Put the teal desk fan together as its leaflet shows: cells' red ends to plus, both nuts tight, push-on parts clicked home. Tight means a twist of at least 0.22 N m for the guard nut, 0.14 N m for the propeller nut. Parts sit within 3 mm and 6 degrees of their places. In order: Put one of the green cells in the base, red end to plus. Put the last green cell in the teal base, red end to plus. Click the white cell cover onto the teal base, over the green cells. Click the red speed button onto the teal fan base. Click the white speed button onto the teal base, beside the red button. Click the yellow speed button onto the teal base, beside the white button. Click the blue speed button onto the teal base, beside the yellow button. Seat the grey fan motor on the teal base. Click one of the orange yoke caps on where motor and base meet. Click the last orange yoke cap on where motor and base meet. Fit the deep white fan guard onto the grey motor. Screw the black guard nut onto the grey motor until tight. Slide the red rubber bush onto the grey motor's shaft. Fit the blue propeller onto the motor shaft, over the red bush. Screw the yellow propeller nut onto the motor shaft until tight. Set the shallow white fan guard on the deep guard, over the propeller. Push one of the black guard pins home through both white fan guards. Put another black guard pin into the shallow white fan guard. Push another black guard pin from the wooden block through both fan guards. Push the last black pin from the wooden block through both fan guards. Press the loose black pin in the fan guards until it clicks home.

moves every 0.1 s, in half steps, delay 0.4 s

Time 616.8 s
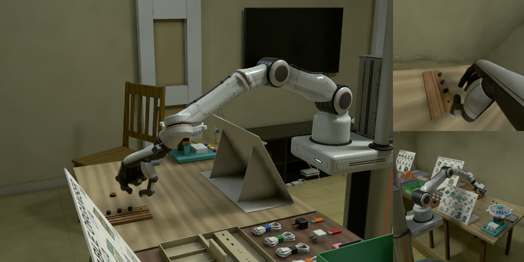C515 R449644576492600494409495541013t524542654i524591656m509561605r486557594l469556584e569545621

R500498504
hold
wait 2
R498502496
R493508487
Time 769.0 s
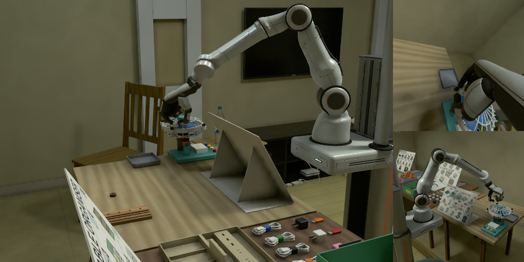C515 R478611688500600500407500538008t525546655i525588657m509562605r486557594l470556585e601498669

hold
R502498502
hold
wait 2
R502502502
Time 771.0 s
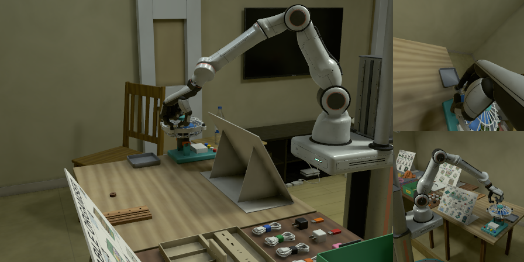C515 R478614689500600500407500538007t525546655i525587656m509562605r486557594l470556585e600498669

R504478504t499486501i498516501
R507472509500498502500t495484510i497516510
R516464523t497486517i498515520
R529456540498498502500t498487518
R540450555498498504500t502488511i500511509
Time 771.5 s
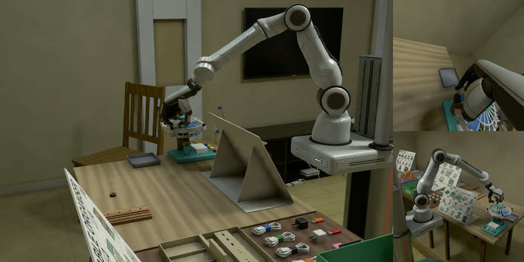C515 R478612689500600500407500538017t524540655i524595657m509562606r486557594l470556585e601498669

R545448565498498504500t501492504
R549452572496498502500t502496501i500505501
R551458574496496502500t502496500
R551462576496496504500t499497500
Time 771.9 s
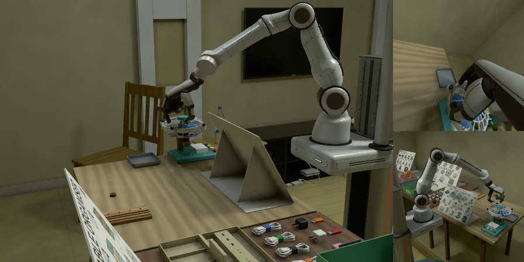C515 R481606694499600499407499536044t521523672i521613676m509562606r486557594l470556585e606495670

R552466578496496502500
R552470578496496502500
R551472576496496502500
R549474570498498502500
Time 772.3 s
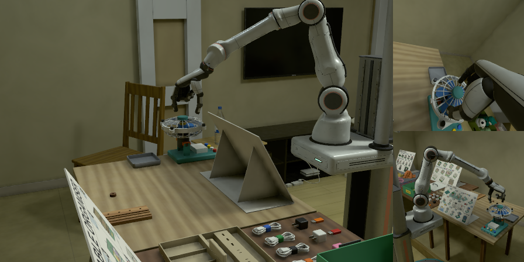C515 R490595709496600497406497535055t523514676i521620678m509562606r486557594l470556585e617492672

R542476561498498502500
R531484542
R518492527500498500500
R509496511
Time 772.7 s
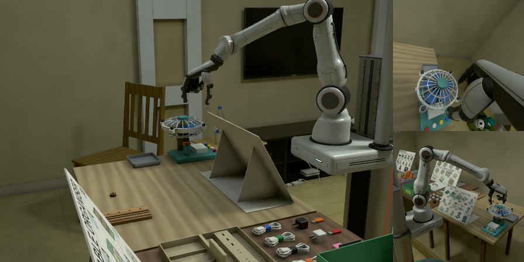C515 R501589725493600493405495532057t521513676i521620678m509562606r486557594l470556585e623491674

R504498502
hold
hold
hold
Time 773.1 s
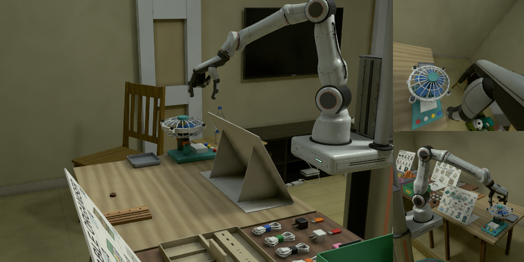C515 R508585736491599492405494531057t521513676i521620678m509562606r486557594l470556585e625491676

hold
hold
R500500498
hold
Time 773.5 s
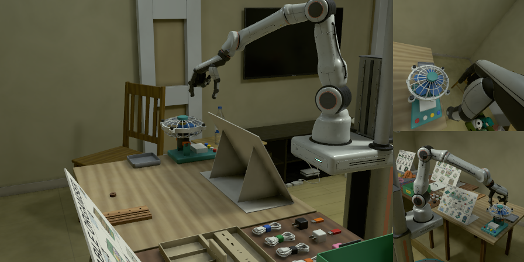C515 R508585736492599492405494531057t521513676i521620678m509562606r486557594l470556585e625491676

hold
hold
hold
hold
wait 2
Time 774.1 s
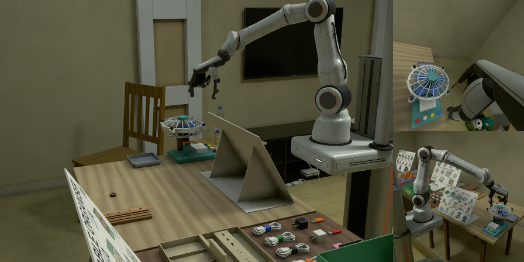C515 R508585736492599492405494530057t521513676i521620678m509562606r486557594l470556585e625491676

hold
hold
hold
hold
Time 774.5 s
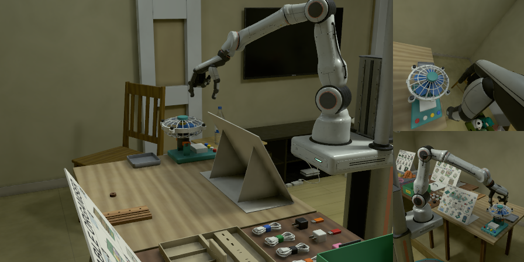C515 R508585736492599492405494530057t521513676i521620678m509562606r486557594l470556585e625491676

hold
hold
hold
hold
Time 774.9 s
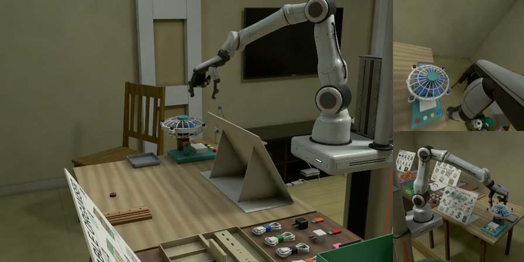C515 R508585736492599492405494530057t521513676i521620678m509562606r486557594l470556585e625491676

done
